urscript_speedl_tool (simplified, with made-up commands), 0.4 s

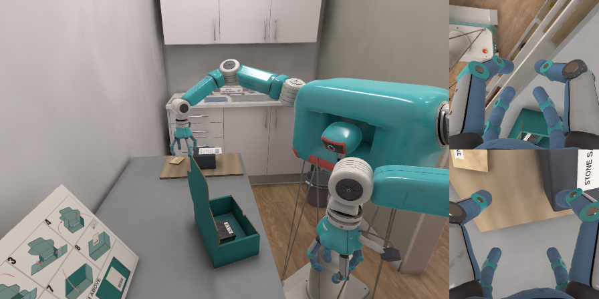R -200 457 1047, 0 100 -1, 57 -1 -82, 91, tips 0 -52 123, 52 0 123, 0 52 123, -52 0 123. L 223 436 368, 0 100 0, -9 0 -100, 36, tips 0 25 123, 24 0 123, 0 -25 123, -25 0 123. Base. Camera 1374, -1 40 92, 100 1 0

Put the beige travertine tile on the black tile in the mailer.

right: speedl(in_tool([0.027, -0.217, 0.009, 0.00, 0.00, 0.25]), a=5)
right: rq_move(69)
right: set_thumb([0.000, 0.000, 0.000])
right: set_index([0.000, 0.000, 0.000])
right: set_middle([0.000, 0.000, 0.000])
right: set_ring([0.000, 0.000, 0.000])
left: speedl(in_tool([0.000, 0.000, 0.000, 0.00, 0.00, 0.00]), a=5)
left: rq_move(182)
left: set_thumb([0.000, 0.000, 0.000])
left: set_index([0.000, 0.000, 0.000])
left: set_middle([0.000, 0.000, 0.000])
left: set_ring([0.000, 0.000, 0.000])
set_base([0.000, 0.000, 0.000])
